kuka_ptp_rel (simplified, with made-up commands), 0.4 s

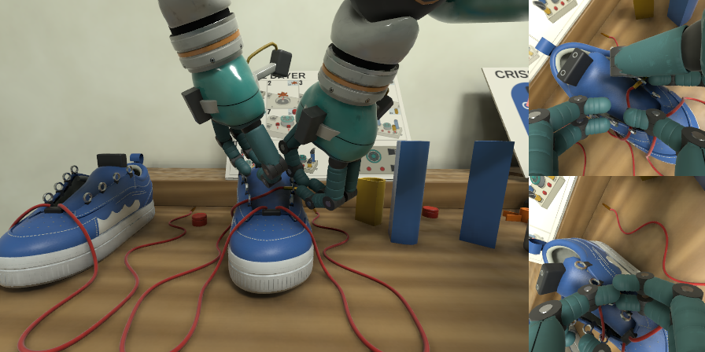R joints 110 58 -77 133 -129 83 67, 496 -54 85, 61 15 -78, -60 -56 -57, 0, tips 0 -6 128, 12 4 129, -12 6 130. L joints 119 56 -81 127 -117 72 -47, 491 6 107, 50 -27 -82, -79 -53 -31, 12, tips 0 15 130, 12 -14 131, -12 -14 131. Torso joints 378. Base. Head 0 10. Camera 187 0 158, 98 0 -17, 0 -100 0

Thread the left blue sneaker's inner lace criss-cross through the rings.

R: PTP_REL {A1 1.33, A2 -2.28, A3 -0.53, A4 -1.46, A5 1.69, A6 3.51, A7 0.34}
L: PTP_REL {A1 -1.60, A2 2.17, A3 -0.10, A4 2.89, A5 -5.20, A6 -2.09, A7 0.21}
L: GRIP(12.5)
